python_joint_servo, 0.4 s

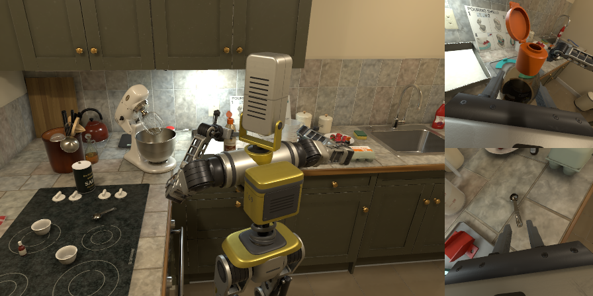R joints 31 69 -29 82 -148 76 71, 475 -628 65, 29 -60 -75, -90 -43 0, 32. L joints 46 6 -36 114 -135 71 4, 461 -101 264, 45 -83 -34, -88 -48 0, 59. Torso joints 475. Base. Camera -822 529 842, 83 -37 -42, -41 -91 1
right.servo_j([0.547, 1.196, -0.510, 1.424, -2.579, 1.321, 1.244])
right.gripper.move(0.032)
left.servo_j([0.809, 0.098, -0.632, 1.992, -2.357, 1.238, 0.062])
left.gripper.move(0.059)
torso.move(0.475)
base.move(0.000, 0.000, 0.000)

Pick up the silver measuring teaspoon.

right.servo_j([0.585, 1.116, -0.536, 1.237, -2.624, 1.193, 1.174])
left.servo_j([0.810, 0.098, -0.632, 1.993, -2.356, 1.240, 0.063])
left.gripper.move(0.049)
